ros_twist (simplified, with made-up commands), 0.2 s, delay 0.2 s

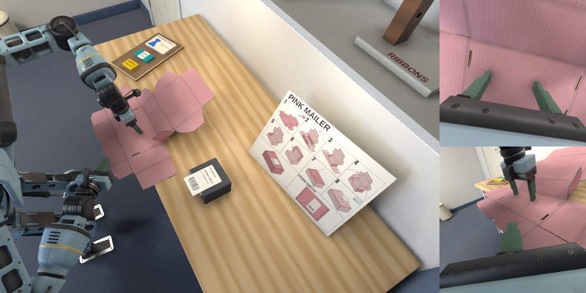R 341 -111 799, 55 79 -27, 83 -56 6, 0. L 500 29 778, 21 3 -98, 3 -100 -2, 84. Base. Camera 482 -763 1694, 26 48 -84, 88 -47 0

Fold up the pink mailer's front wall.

right_twist: {linear: {x: -0.117, y: 0.059, z: -0.069}, angular: {x: 0.31, y: -0.17, z: -0.64}}
right_gripper: {position: 0.000}
left_twist: {linear: {x: 0.000, y: -0.001, z: -0.043}, angular: {x: 0.00, y: 0.00, z: 0.00}}
left_gripper: {position: 0.084}
cmd_vel: {linear: {x: 0.000, y: 0.000}, angular: {z: 0.00}}
